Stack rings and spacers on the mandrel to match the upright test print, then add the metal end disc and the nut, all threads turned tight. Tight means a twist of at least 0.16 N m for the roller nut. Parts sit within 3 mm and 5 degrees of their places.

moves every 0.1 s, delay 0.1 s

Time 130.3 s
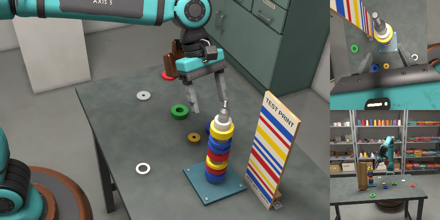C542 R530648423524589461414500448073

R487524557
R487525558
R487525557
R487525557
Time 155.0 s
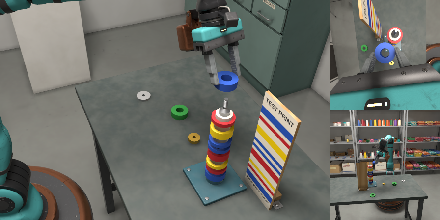C542 R539628422523590462415500448054

R494497463
R496503478
hold
R499499499500500500500
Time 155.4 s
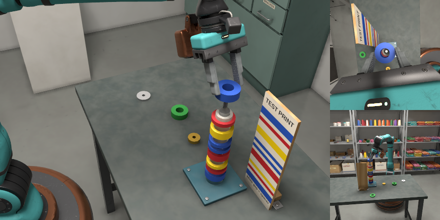C542 R538625407523590462415500448054

hold
hold
R498509501
R498519501
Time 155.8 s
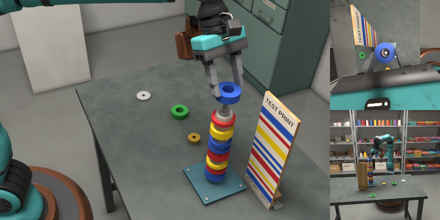C542 R538625407523590462415500448054

R498526501
R498524501
R498520500
R498514500500500500519
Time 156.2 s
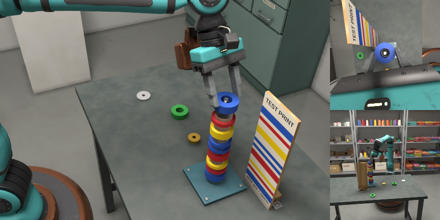C542 R538634407523590462415500448054

R498508500
hold
hold
hold
